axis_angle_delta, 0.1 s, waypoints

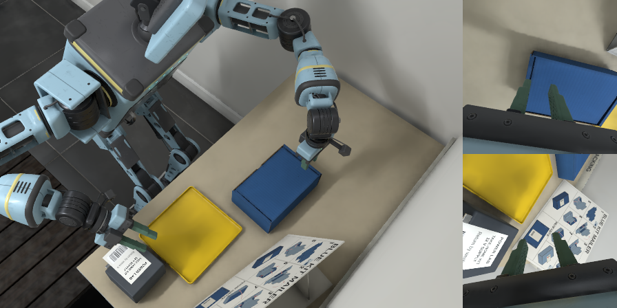R 414 -389 160, 76 34 -55, 24 65 72, 44. L 620 96 139, 1 1 -100, -12 -99 -1, 31. Base. Camera 822 -627 1330, -29 43 -86, 80 60 3

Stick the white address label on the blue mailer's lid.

right position: -4.6 -3.5 -0.5; rotation: 0.85 -0.06 -0.52 10.8
left position: 0.1 0.0 -0.1; rotation: 0.57 -0.71 0.42 0.3
base: 0.0 -0.1 0.0
